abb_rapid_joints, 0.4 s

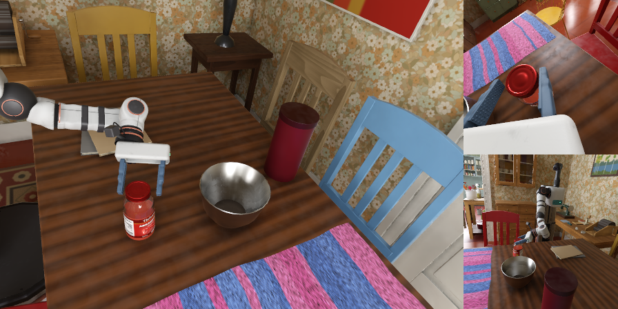R joints 28 11 50 -50 -99 -72, 397 -453 156, -35 -81 -46, -92 40 -1, 78. Torso joints 830. Camera 314 -978 719, 45 63 -63, 87 -47 15
MoveAbsJ [27.6,10.9,50.3,-49.7,-98.5,-71.6], vmax, fine, tool0;
g_MoveTo 77.5;
Set_torso [830.1];

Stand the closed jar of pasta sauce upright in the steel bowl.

MoveAbsJ [23.3,10.1,50.4,-58.5,-93.0,-72.0], vmax, fine, tool0;
g_MoveTo 37.5;
